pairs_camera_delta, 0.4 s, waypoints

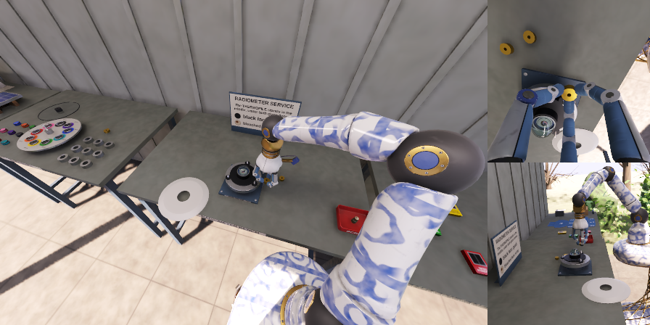R 91 68 688, 1 67 74, -54 62 -56, 19, tips 0 -17 146, 16 10 146, -14 9 146. Base. Head 17 48. Camera 671, 0 -67 -74

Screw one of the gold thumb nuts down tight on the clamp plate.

position x=-46 y=-4 z=+14 rotation rx=-0.3 ry=-23.0 rz=-25.1 grip=-15 thumb thumb_x=+0 thumb_y=+10 thumb_z=-5 index index_x=-11 index_y=-7 index_z=-6 middle middle_x=+12 middle_y=-9 middle_z=-7 | base forward=+0 left=+0 turn_left=+0.0 | head pan=-0.1 tilt=+0.0
